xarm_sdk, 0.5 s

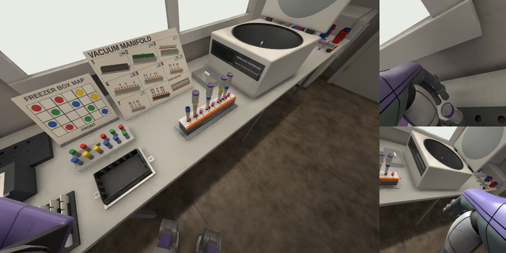R 358 -352 1114, 0 0 -100, 100 0 0, 96, tips 15 -12 123, 21 106 124, 4 106 125, -13 107 122. L 159 827 856, 0 -1 -100, -20 -98 1, 35, tips 14 -22 125, 24 -72 125, 6 -72 125, -10 -40 66. Base. Head 12 54. Camera 174 15 1245, 57 12 -81, 21 -98 0
right.set_servo_cartesian([358.1, -351.6, 1114.0, 180.0, 0.0, 90.0])
right.set_gripper_position(850)
right.move_thumb(14.9, -12.1, 123.1)
right.move_index(21.1, 105.7, 124.2)
right.move_middle(4.0, 106.3, 125.3)
right.move_ring(-12.5, 106.7, 121.6)
left.set_servo_cartesian([159.4, 827.2, 856.0, 179.6, -0.1, -11.3])
left.set_gripper_position(311)
left.move_thumb(14.4, -21.7, 124.7)
left.move_index(23.9, -71.6, 125.1)
left.move_middle(6.1, -72.1, 125.3)
left.move_ring(-9.8, -40.3, 66.0)
base.move(0.0, 0.0, 0.0)
head.move(11.9, 54.3)

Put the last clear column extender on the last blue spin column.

right.set_servo_cartesian([358.0, -351.8, 1114.1, 180.0, 0.0, 90.0])
right.move_thumb(14.9, -12.0, 123.1)
right.move_index(21.1, 105.6, 124.3)
right.move_ring(-12.6, 106.7, 121.6)
left.set_servo_cartesian([156.1, 836.5, 854.7, 180.1, 0.2, -10.6])
left.set_gripper_position(309)
left.move_thumb(14.5, -21.7, 124.8)
left.move_ring(-9.9, -40.4, 65.8)
head.move(12.1, 54.3)
